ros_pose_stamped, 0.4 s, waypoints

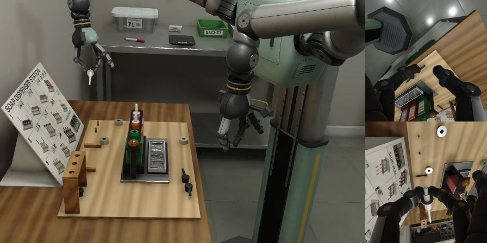R 559 -421 258, -5 29 -95, -93 35 16, 4, tips 0 -12 145, 23 80 144, 0 10 146, -23 78 145. L 396 250 251, 0 0 -100, 94 33 0, 21, tips 0 20 145, 23 -102 129, 0 -19 147, -23 -103 129. Base. Camera 998 1013 764, -46 -78 -43, -87 48 6
right_pose: {position: {x: 0.5586, y: -0.4208, z: 0.2581}, orientation: {x: -0.556, y: 0.818, z: 0.137, w: 0.061}}
right_gripper: {position: 0.0036}
right_thumb: {thumb_x: 0.0000, thumb_y: -0.0117, thumb_z: 0.1445}
right_index: {index_x: 0.0230, index_y: 0.0796, index_z: 0.1441}
right_middle: {middle_x: 0.0000, middle_y: 0.0096, middle_z: 0.1465}
right_ring: {ring_x: -0.0230, ring_y: 0.0781, ring_z: 0.1448}
left_pose: {position: {x: 0.3957, y: 0.2500, z: 0.2507}, orientation: {x: -0.580, y: -0.815, z: -0.001, w: 0.000}}
left_gripper: {position: 0.0215}
left_thumb: {thumb_x: 0.0000, thumb_y: 0.0203, thumb_z: 0.1449}
left_index: {index_x: 0.0230, index_y: -0.1024, index_z: 0.1294}
left_middle: {middle_x: 0.0000, middle_y: -0.0188, middle_z: 0.1468}
left_ring: {ring_x: -0.0230, ring_y: -0.1026, ring_z: 0.1291}
base: {forward: 0.0000, left: 0.0000, turn_left: 0.000}

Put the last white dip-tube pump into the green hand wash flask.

right_pose: {position: {x: 0.5522, y: -0.3322, z: 0.3046}, orientation: {x: -0.444, y: 0.873, z: 0.202, w: 0.015}}
right_gripper: {position: 0.0000}
right_thumb: {thumb_x: 0.0000, thumb_y: -0.0008, thumb_z: 0.1393}
right_index: {index_x: 0.0230, index_y: 0.0780, index_z: 0.1453}
right_middle: {middle_x: 0.0000, middle_y: -0.0076, middle_z: 0.1378}
right_ring: {ring_x: -0.0230, ring_y: 0.0781, ring_z: 0.1447}
left_pose: {position: {x: 0.3956, y: 0.2499, z: 0.2509}, orientation: {x: -0.580, y: -0.815, z: -0.001, w: -0.001}}
left_gripper: {position: 0.0216}
left_thumb: {thumb_x: 0.0000, thumb_y: 0.0204, thumb_z: 0.1449}
left_index: {index_x: 0.0230, index_y: -0.1027, index_z: 0.1292}
left_middle: {middle_x: 0.0000, middle_y: -0.0189, middle_z: 0.1468}
left_ring: {ring_x: -0.0230, ring_y: -0.1025, ring_z: 0.1292}
base: {forward: 0.0000, left: -0.0001, turn_left: 0.000}
